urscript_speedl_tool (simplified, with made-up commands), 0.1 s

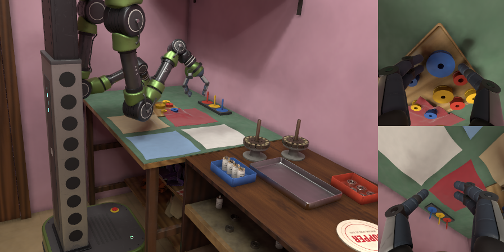R 65 462 1715, 17 98 12, -97 15 17, 49, tips 0 -34 145, 12 33 146, -12 33 146. L -220 619 2021, 0 100 0, 36 0 93, 68, tips 0 43 146, 12 -42 147, -12 -42 147. Base. Camera 1445, 2 35 94, 100 -6 0

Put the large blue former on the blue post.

right: speedl(in_tool([0.000, 0.000, 0.000, 0.00, 0.00, 0.00]), a=5)
right: rq_move(154)
right: set_thumb([0.000, 0.000, 0.000])
right: set_index([0.000, 0.000, 0.000])
right: set_middle([0.000, 0.000, 0.000])
left: speedl(in_tool([0.000, 0.000, 0.000, 0.00, 0.00, 0.00]), a=5)
left: rq_move(117)
left: set_thumb([0.000, 0.000, 0.000])
left: set_index([0.000, 0.000, 0.000])
left: set_middle([0.000, 0.000, 0.000])
set_base([0.000, 0.000, 0.00])
